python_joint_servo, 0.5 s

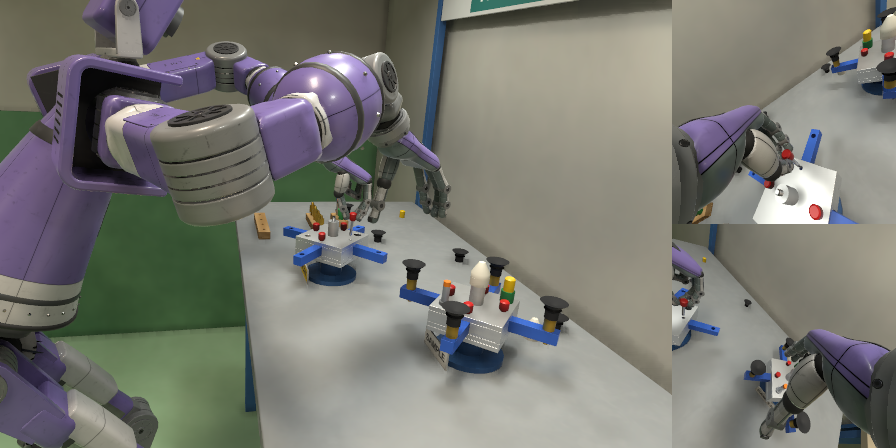R joints 107 94 -63 124 -99 71 -148, 433 -369 251, 0 0 -100, 100 0 0, 96, tips 15 -12 123, 21 106 124, 4 106 125, -13 107 122. L joints 134 10 -112 98 66 -56 81, 527 -101 159, 0 -2 -100, -94 34 -1, 5, tips 15 -36 124, 24 -60 125, 6 -51 124, -10 -43 56. Torso joints 421. Base. Camera -81 -939 468, 53 79 -31, 84 -54 6
right.servo_j([1.863, 1.636, -1.108, 2.163, -1.736, 1.246, -2.575])
right.gripper.move(0.096)
right.move_thumb(0.015, -0.012, 0.123)
right.move_index(0.021, 0.106, 0.124)
right.move_middle(0.004, 0.106, 0.125)
right.move_ring(-0.013, 0.107, 0.122)
left.servo_j([2.343, 0.170, -1.956, 1.709, 1.146, -0.982, 1.417])
left.gripper.move(0.005)
left.move_thumb(0.015, -0.036, 0.124)
left.move_index(0.024, -0.060, 0.125)
left.move_middle(0.006, -0.051, 0.124)
left.move_ring(-0.010, -0.043, 0.056)
torso.move(0.421)
base.move(0.000, 0.000, 0.000)

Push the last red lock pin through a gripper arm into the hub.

right.servo_j([1.864, 1.635, -1.106, 2.163, -1.735, 1.248, -2.575])
left.servo_j([2.331, 0.200, -1.982, 1.739, 1.085, -0.931, 1.473])
left.gripper.move(0.000)
left.move_thumb(0.016, -0.045, 0.121)
left.move_index(0.022, -0.050, 0.122)
left.move_middle(0.007, -0.051, 0.124)
